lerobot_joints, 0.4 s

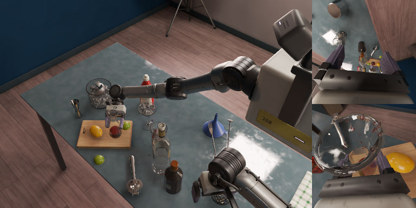R joints -1 46 38 40 98 -89 -106, 322 -692 107, 68 56 -47, 63 -78 -1, 61. L joints 87 14 -77 104 89 -96 143, 443 -42 431, 1 -11 -99, 80 -60 8, 94. Torso joints 503. Base. Camera 875 146 1277, -50 -49 -72, -70 72 0
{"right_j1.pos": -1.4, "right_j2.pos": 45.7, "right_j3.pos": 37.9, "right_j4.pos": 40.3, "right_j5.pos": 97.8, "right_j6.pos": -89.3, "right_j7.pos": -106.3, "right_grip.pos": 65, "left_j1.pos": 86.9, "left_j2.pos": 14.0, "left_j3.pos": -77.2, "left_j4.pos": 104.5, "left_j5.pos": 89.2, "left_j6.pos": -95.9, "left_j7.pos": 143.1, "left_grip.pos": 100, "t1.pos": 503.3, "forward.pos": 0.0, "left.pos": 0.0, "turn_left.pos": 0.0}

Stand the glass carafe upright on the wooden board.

{"right_j1.pos": 0.1, "right_j2.pos": 45.7, "right_j3.pos": 37.1, "right_j4.pos": 37.3, "right_j5.pos": 97.3, "right_j6.pos": -89.2, "right_j7.pos": -108.9, "right_grip.pos": 55, "left_j1.pos": 86.9, "left_j2.pos": 13.9, "left_j3.pos": -77.2, "left_j4.pos": 104.5, "left_j5.pos": 89.2, "left_j6.pos": -95.9, "left_j7.pos": 143.1, "left_grip.pos": 100, "t1.pos": 503.4, "forward.pos": -0.1, "left.pos": 0.0, "turn_left.pos": 0.0}
